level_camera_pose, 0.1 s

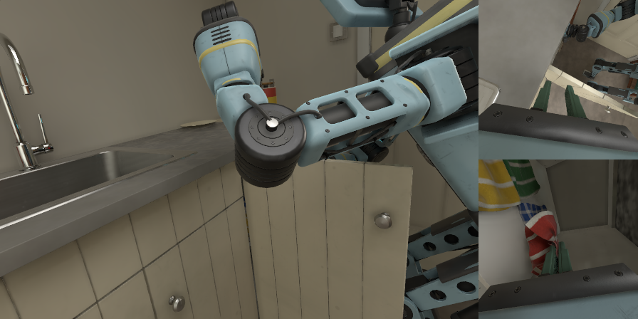R 79 404 1051, -80 25 54, -21 -97 14, 4. L 17 49 658, 17 88 43, 93 0 -37, 28. Base. Camera 1064, -3 26 96, 99 12 0
R520601513420525554479403514004 L504512414517588543593500463028 B500500500

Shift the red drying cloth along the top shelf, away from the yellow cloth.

R521604512420525554479403514000
